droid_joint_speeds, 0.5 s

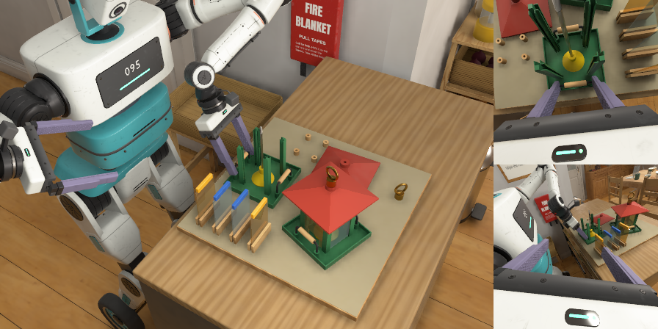R joints -7 54 56 137 -44 91 -3, 256 -216 1145, 23 88 -41, 86 -38 -33, 128. L joints 114 27 -116 136 -108 74 116, 375 104 919, 41 3 -91, 8 -100 1, 77. Torso joints 347. Base. Camera 1001 -635 1878, -45 54 -71, 80 60 -5

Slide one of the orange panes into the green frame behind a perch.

[0.00, 0.00, 0.00, 0.00, 0.00, 0.00, 0.00, 0.00, 0.03, 0.01, 0.03, 0.02, 0.05, 0.02, 0.00, 0.28, 0.000, 0.000, 0.000, 0.000]
